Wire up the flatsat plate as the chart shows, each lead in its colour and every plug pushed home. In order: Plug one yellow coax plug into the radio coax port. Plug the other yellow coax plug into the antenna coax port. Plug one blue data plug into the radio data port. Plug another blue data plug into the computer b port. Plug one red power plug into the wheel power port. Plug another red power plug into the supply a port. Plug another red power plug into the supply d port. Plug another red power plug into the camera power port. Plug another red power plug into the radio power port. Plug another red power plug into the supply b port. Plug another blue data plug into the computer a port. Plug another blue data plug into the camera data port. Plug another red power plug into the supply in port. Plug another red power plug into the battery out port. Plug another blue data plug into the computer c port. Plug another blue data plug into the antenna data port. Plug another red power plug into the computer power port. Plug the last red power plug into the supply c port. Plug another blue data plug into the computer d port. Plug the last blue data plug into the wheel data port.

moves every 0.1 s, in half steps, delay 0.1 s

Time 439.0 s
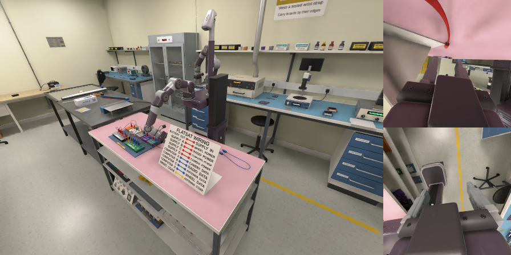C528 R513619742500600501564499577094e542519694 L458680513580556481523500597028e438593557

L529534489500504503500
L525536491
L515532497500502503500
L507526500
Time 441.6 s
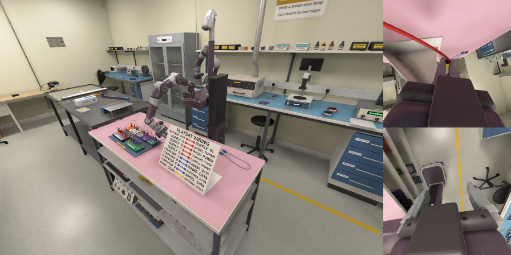C528 R513619742500600501564499577094e542519694 L452668515571563469563462568011e438577560

L442446523551566486500
L440452525548568487500
L434464527547570485500
L428478531545574481500
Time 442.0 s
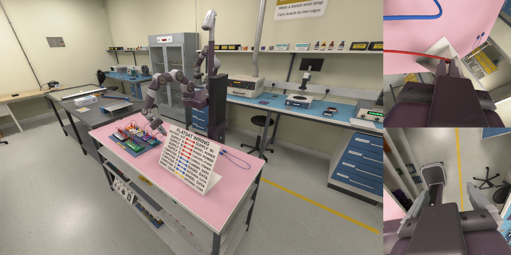C528 R513619742500600501564499577094e542519694 L439658520560569459578439513011e435563568

L424490533543576480500
L422498533540576481500
L422500533537576481500
L423500534534578478500
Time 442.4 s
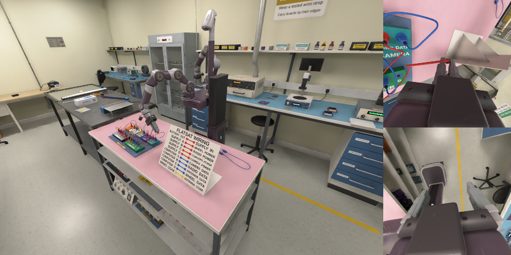C528 R513619742500600501564499577094e542519694 L423656527546574451558433453011e431557576

L422500536531578479500
L419502536529578479500
L419502536527578478500
L420500535523578477500
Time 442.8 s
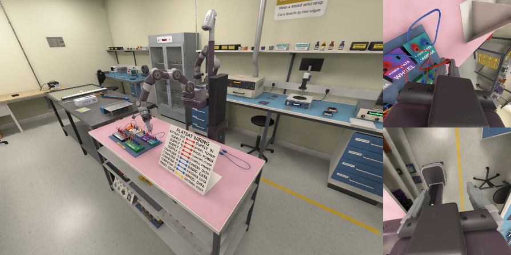C528 R513619742500600501564499577094e542519694 L406656534529579446509442419011e427556583

L422500536520578477500
L421500537517578478500
L419500536514580478500
L419500536511580479500
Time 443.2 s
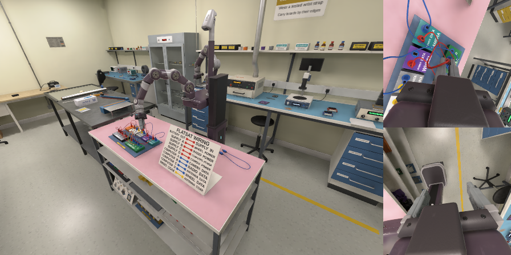C528 R513619742500600501564499577094e542519694 L389656542512583445453456424011e423555589

L421500537509578479500
L419498539505578481500
L421500537502578481500
L421502537499580482500
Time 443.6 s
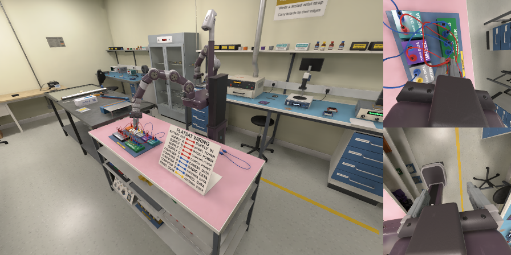C528 R513619742500600501564499577094e542519694 L371657550494584447412470462011e420556593

L421506537496578482500
L421510537493578482500
L421514537491578483500
L422514539488576483500
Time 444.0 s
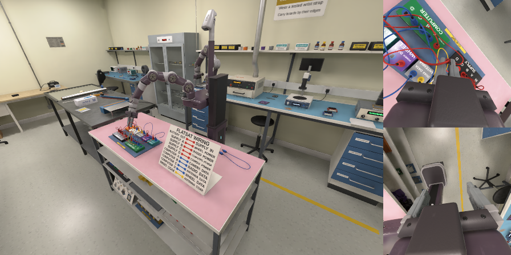C528 R513619742500600501564499577094e542519694 L355659558478584451403484518011e416561597

L428518535485570486500
L436526531486562492500
L456538521489544494500
L476546512492526497500
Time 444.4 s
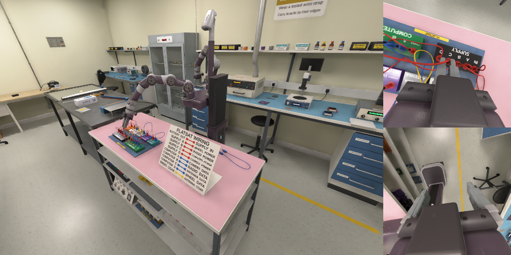C528 R513619742500600501564499577094e542519694 L340664565464583457421498561011e412569599

L491542505497512500500
L499534502
L503520500
L502508501
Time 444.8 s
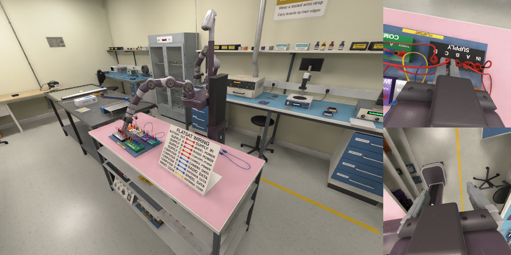C528 R513619742500600501564499577094e542519694 L338673566462582458426500567011e410578599

hold
hold
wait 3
L506496499
hold
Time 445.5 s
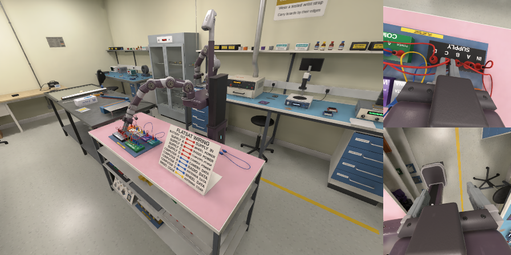C528 R513619742500600501564499577094e542519694 L337674566461582458426500567011e410579599

hold
hold
L506506499
L507516498
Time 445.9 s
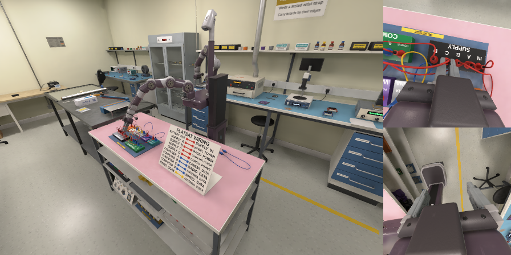C528 R513619742500600501564499577094e542519694 L338674566461582458426500567011e410579599

L507516498
L503512500
L503508500
L503508500
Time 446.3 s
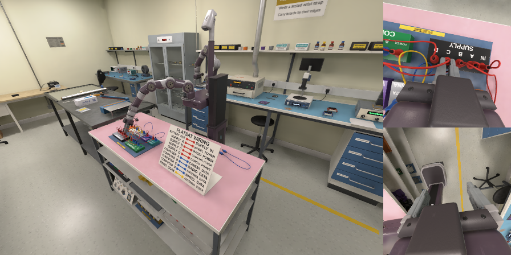C528 R513619742500600501564499577094e542519694 L338678566461582458426500567011e410582599

L503508500
L503508500
L504506501
hold
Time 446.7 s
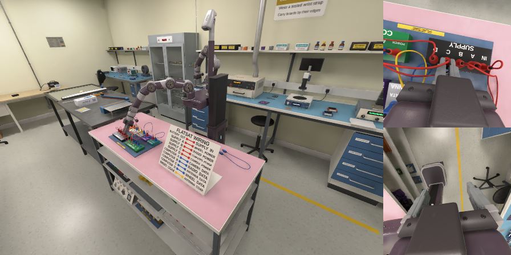C528 R513619742500600501564499577094e542519694 L338679566461582458426499567011e410584599

hold
L504506501
L504512501
L504516501
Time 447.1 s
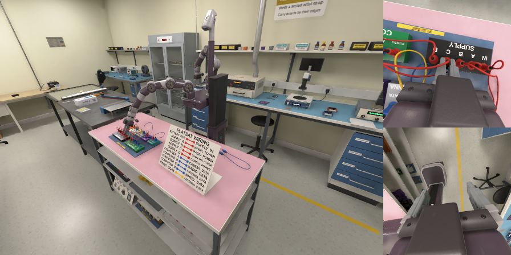C528 R513619742500600501564499577094e542519694 L338680566461582457426500567011e409584599

L504518501
hold
hold
hold
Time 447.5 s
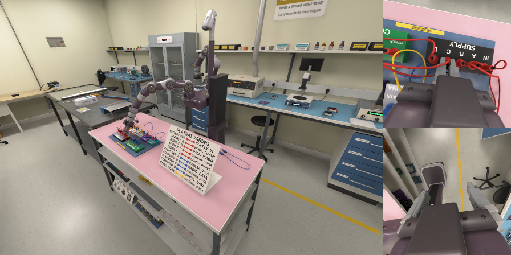C528 R513619742500600501564500577094e542519694 L338681566461581457426500567011e409586599

hold
L504512501
hold
hold
L504514501
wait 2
L504508501
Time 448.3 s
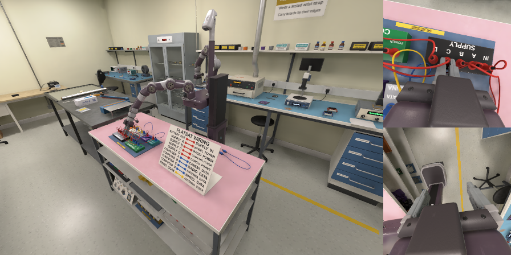C528 R514619742500600501564500577094e542519694 L338681566460581457426500567011e409586599

L504502501501502498515
L504502501501502498513
L504500501501500498500
hold
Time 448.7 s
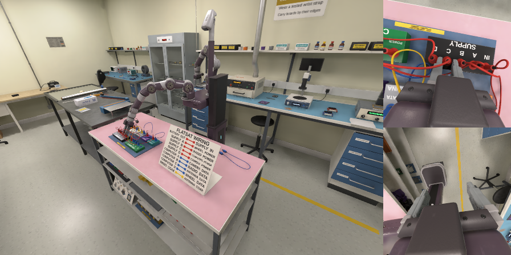C528 R513619742500600501564499577094e542519694 L338682566461582458427500568024e409586599

L504494501
L508486503
L513476510
L518460519
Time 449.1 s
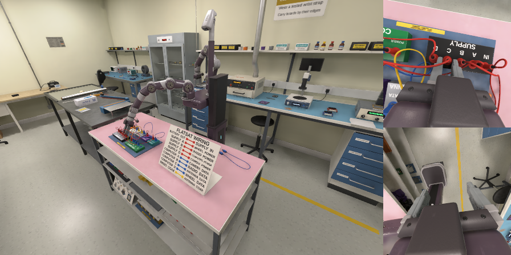C528 R513619742500600501564499577094e542519694 L339680566461582458426500568024e409585599

L528448526
L532440530
L534438531
L538442532
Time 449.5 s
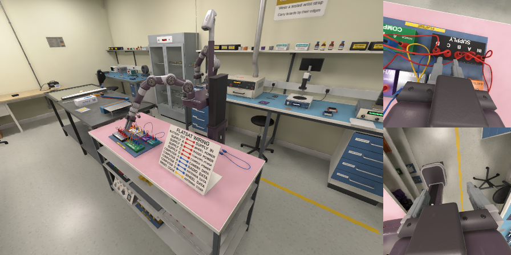C528 R513619742500600501564499577094e542519694 L344669572461582458427500568024e412572602

L547448531
L565462527500502500500
L582478525
L593490524500504497500
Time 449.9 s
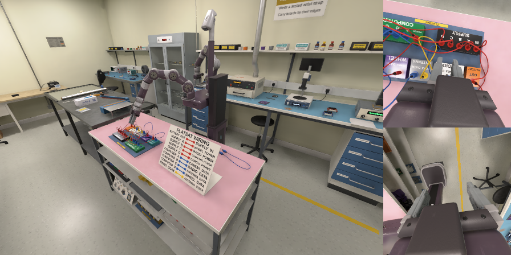C528 R513619742500600501564499577094e542519694 L355660578460582458427499569024e418558606

L593496521500504497500
L573498516
L550500511
L526500505
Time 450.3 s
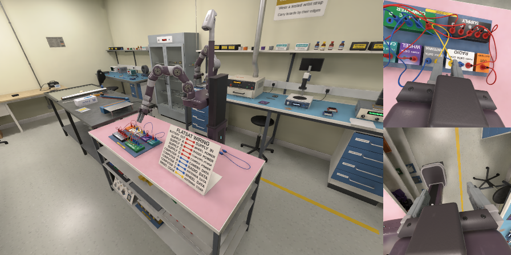C528 R513619742500600501564499577094e542519694 L371659582459582459429500570024e426552608

L509500502500500500500
hold
hold
L503498500
B496500500
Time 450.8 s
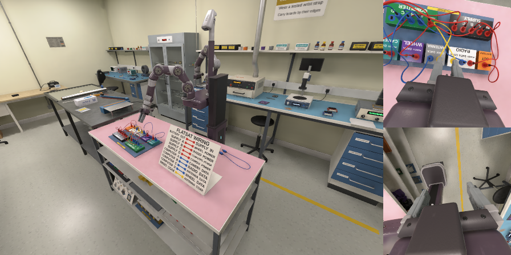C528 R513619742500600501564499577094e542519694 L373660583459582459429500570024e428551609

B490500500
B482500500
B474500500
B467500500
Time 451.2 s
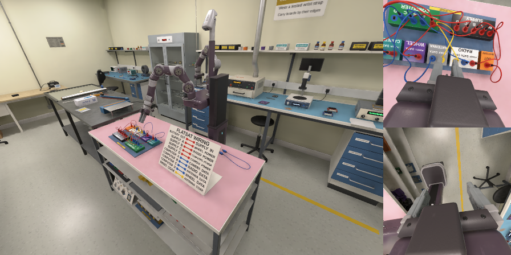C528 R516619740500600500564499577094e545519691 L375660580460582459429500570024e431551606

B460500500
B454500500
B448499499
B443499499
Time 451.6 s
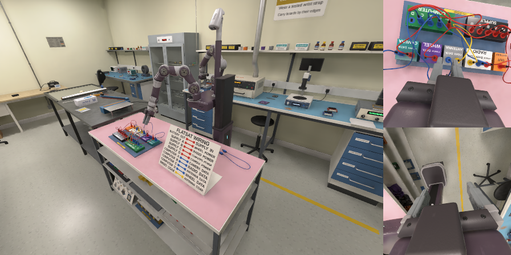C528 R529619729500600501564499577094e558519681 L388660569460582459429500570024e444551595

B438500500
B434500500
B431500500
B429500500
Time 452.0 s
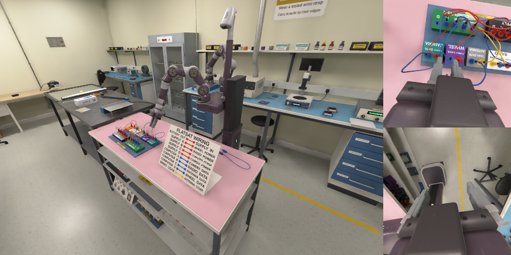C528 R549619712500600500564499577094e578519664 L408660553460582459429500570024e464551579

B428499500
B427499499
B427500499
B428500500
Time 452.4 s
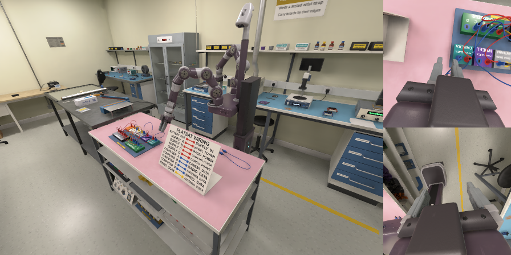C528 R573619693500600501564499577094e602519645 L432660534460582459429500570024e487551560

B429499500
B432500500
B436500500
B440500500
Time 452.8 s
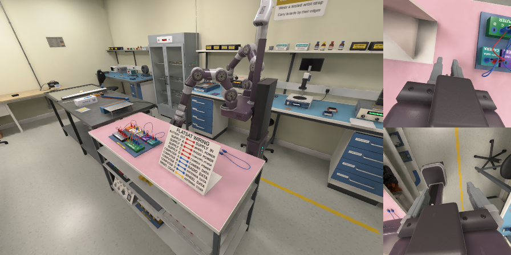C528 R596619673500600501564499577094e625519626 L455660514459582459429500571024e510551540

B444499499
B450500499
B456500500
B462500500
